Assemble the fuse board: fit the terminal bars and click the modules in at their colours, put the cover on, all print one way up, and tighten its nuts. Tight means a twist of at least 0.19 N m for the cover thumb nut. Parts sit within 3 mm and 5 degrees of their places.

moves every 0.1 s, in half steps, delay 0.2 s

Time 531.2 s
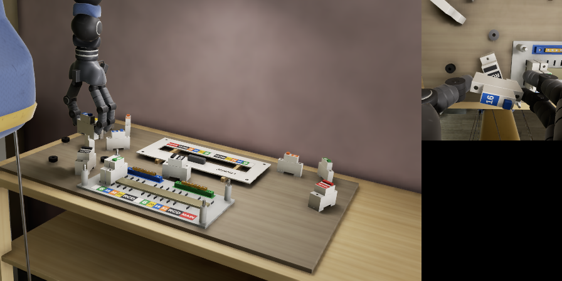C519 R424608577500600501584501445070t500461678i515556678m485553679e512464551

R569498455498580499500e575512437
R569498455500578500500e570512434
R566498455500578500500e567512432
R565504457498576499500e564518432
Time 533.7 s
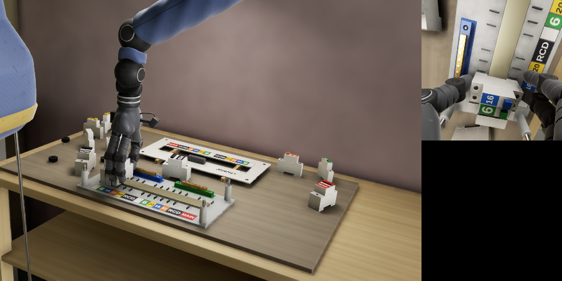C519 R454633558499600499472499404070t500461678i515556678m485553679e540488528

R497512498
R497512498
hold
hold
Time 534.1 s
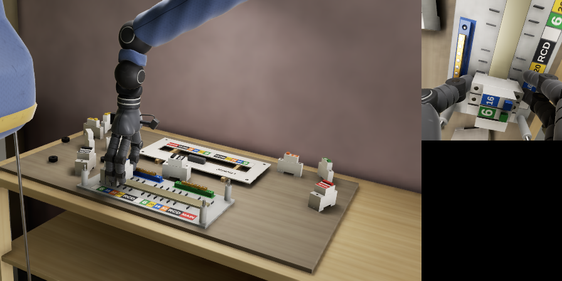C519 R453634558499600500472499404070t500462678i515556678m485553679e540489528

R499504497t500509499m500485500
R499500497t500499500m500499500
R497498498t500498500i500502500m500501500
R497496498t500497500i500503500m500502500
R496490495t500497500i500504500m500502500e500492500
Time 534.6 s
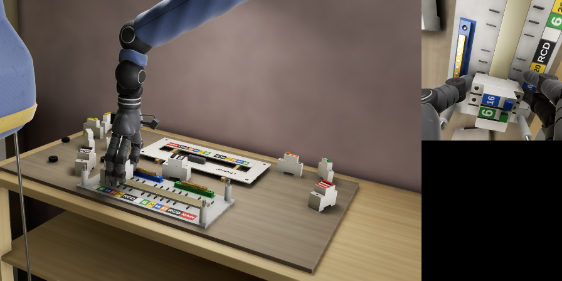C519 R454634558498600499472499404071t500462678i515556678m485555679e540489528

R494482494i500501500e501488498
R494486494i500497500m500501500e501494498
Rm500498500
Rm500497500
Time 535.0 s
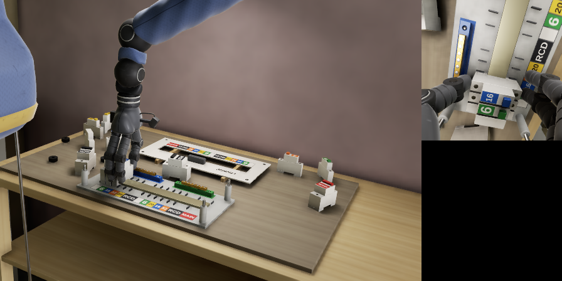C519 R453632558499600499472499404078t500458678i515559678m485557679e540487528

hold
hold
R498486499
R498474499
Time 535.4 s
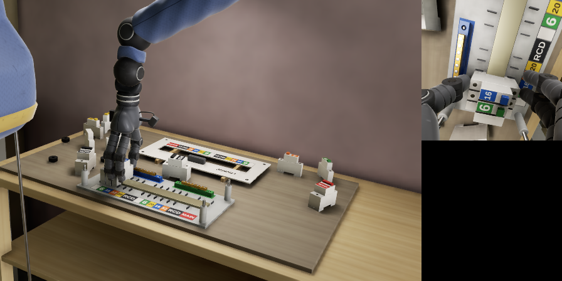C519 R453632557499600499472499404076t500456678i515556678m485555679e540487528

R497454498t500502500
R494440506500504500500t500497500
R489446538500528500500t500490499m500501499e491462506
R484464574498554499500t500488499
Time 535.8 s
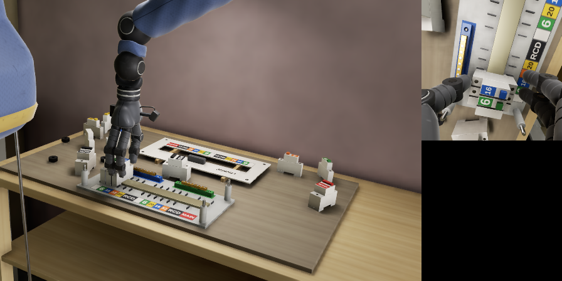C519 R453626557499600500472499404075t500457678i515556678m485554679e541483527

R479482599498568499500t500491499
R478492608501576498500t500495499
R480496609501578498500t500497499e463518540
R478498608501578498500e459522543
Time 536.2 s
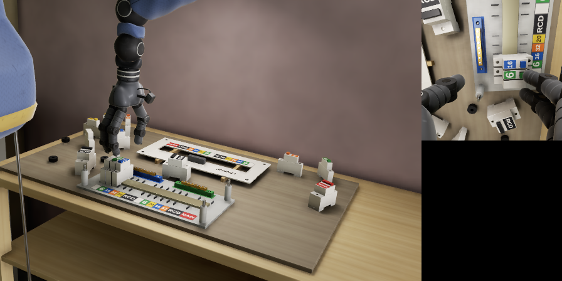C519 R451618572499600499441499419086t500447677i515556678m485555678e536479532

R479496606503578499500e458522542
R478496608503580499500
R478498608503578499500
R478500608501578498500
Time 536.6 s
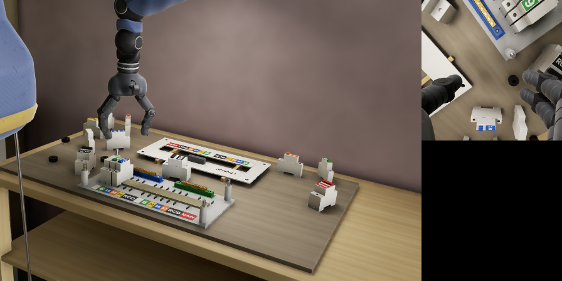C519 R447618596499600499405499468089t500444677i515556678m485555678e526483542

R478498608501578498500e443532546
R478498608503578499500e440530544
R478496608503578499500
R479496606501578498500e421520550
